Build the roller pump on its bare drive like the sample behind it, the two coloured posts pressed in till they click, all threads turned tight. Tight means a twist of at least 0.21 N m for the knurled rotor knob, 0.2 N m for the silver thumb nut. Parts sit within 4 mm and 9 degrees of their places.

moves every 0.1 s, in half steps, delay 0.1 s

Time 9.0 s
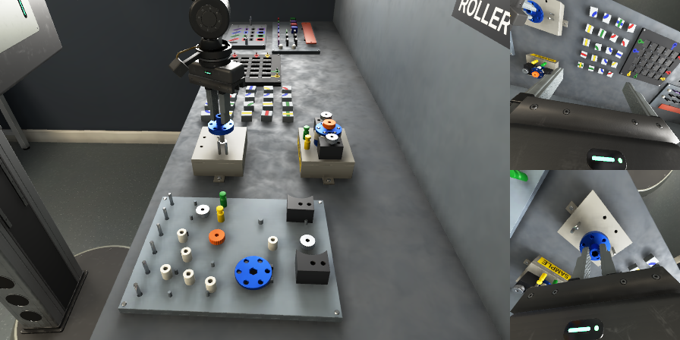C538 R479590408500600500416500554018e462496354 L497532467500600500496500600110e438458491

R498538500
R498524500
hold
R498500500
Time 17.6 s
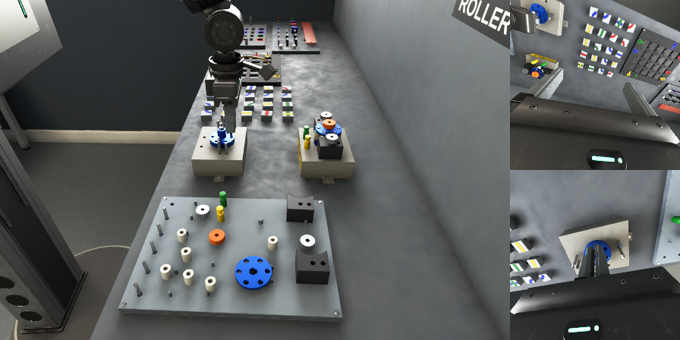C538 R485596408500600500495500400007e461493359 L497532467500600500496500600110e438458491

hold
hold
hold
hold
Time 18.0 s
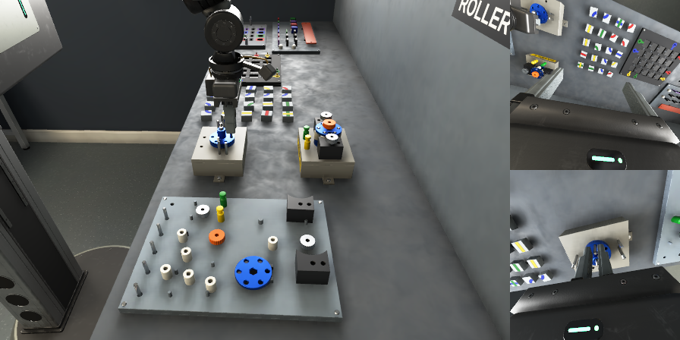C538 R485596408500600500495500400012e461494359 L497532467500600500496500600110e438458491

hold
R500480500
R498456498
R492428486
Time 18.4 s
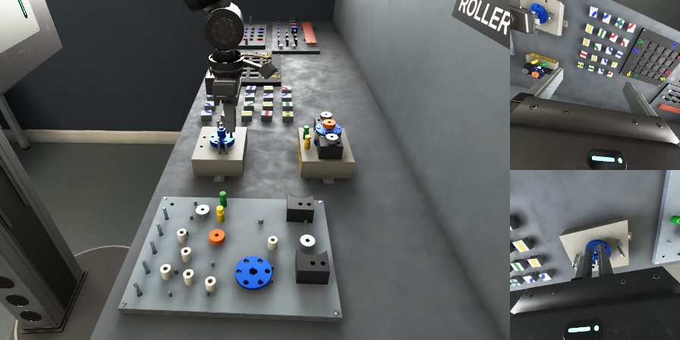C538 R485595408500600500495500400012e461493359 L497532467500600500496500600110e438458491

R483420472
R467442439
R452474411500500500505
R442502391e496478395
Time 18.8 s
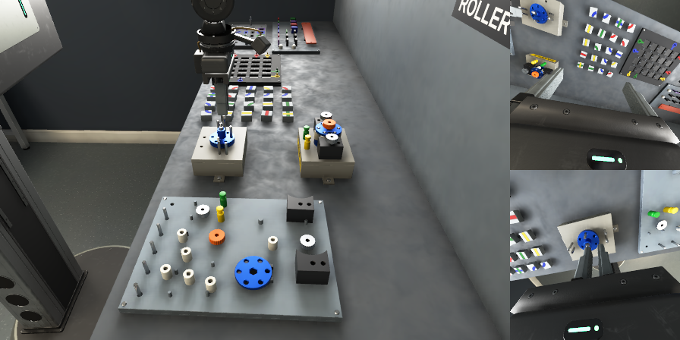C538 R481581400500600500495500400012e459482351 L496532467500600500496500600110e438458491

R442512391e491484398
R441520393
R442526397
R442536397
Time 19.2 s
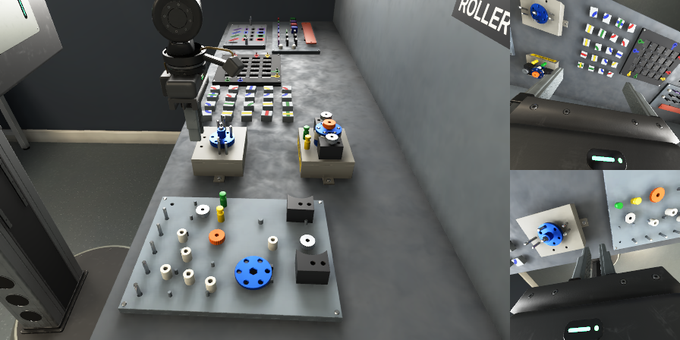C538 R471583381500600501495501400017e457479331 L497532467500600500497500600110e438458491

R444546400
R450560409e498558418
R460568425e501580421
R475564452e505584444
